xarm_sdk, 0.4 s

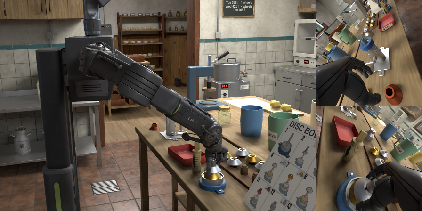R 454 -278 64, -2 1 -100, 57 82 -1, 53, tips 12 6 105, 20 71 105, 5 71 105, -8 35 47, -18 35 43. L 320 422 122, 0 0 -100, -71 71 0, 44, tips 13 -11 105, 20 -68 106, 5 -68 105, -9 -34 56, -18 -33 50. Base. Camera 157 -1349 546, 10 97 -23, 99 -11 -2
right.set_servo_cartesian([454.1, -277.8, 64.4, -179.5, -1.2, 145.1])
right.set_gripper_position(559)
right.move_thumb(12.5, 5.8, 104.8)
right.move_index(19.7, 71.4, 105.3)
right.move_middle(5.3, 71.4, 105.0)
right.move_ring(-8.4, 35.0, 47.2)
right.move_little(-18.2, 35.1, 43.0)
left.set_servo_cartesian([319.9, 422.0, 121.9, -179.8, 0.1, -134.9])
left.set_gripper_position(466)
left.move_thumb(12.7, -11.1, 104.5)
left.move_index(19.6, -67.7, 105.5)
left.move_middle(5.2, -68.0, 105.2)
left.move_ring(-8.5, -34.1, 56.0)
left.move_little(-18.2, -32.7, 50.5)
base.move(0.0, 0.0, 0.0)

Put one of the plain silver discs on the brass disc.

right.set_servo_cartesian([454.3, -277.8, 55.0, -179.5, -1.1, 145.0])
right.set_gripper_position(406)
right.move_thumb(12.7, 15.0, 104.7)
right.move_index(19.6, 67.1, 105.3)
right.move_middle(5.3, 67.2, 104.3)
right.move_ring(-8.5, 35.1, 46.9)
right.move_little(-17.9, 35.1, 43.1)
left.set_servo_cartesian([320.0, 422.0, 121.8, -179.8, 0.1, -134.9])
left.set_gripper_position(470)
left.move_thumb(12.8, -10.8, 104.5)
left.move_index(19.6, -67.9, 105.5)
left.move_middle(5.2, -68.4, 105.3)
left.move_ring(-8.6, -34.3, 55.9)
left.move_little(-17.9, -32.7, 50.8)
base.move(0.0, -0.3, 0.0)
